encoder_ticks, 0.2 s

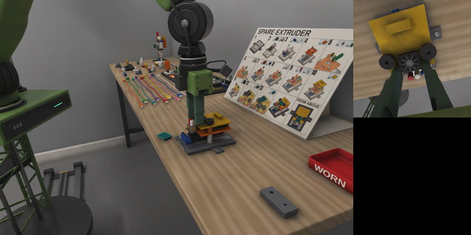R joints 6 38 115 0 27 143, 767 -79 66, 0 0 -100, 51 -86 0, 34. Torso joints 597. Base. Camera 846 -644 317, -21 90 -38, 98 20 -7
2121,2476,3356,2051,2357,3672,34,597,0,0,2048

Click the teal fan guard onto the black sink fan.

2121,2463,3352,2051,2375,3672,44,597,0,0,2048
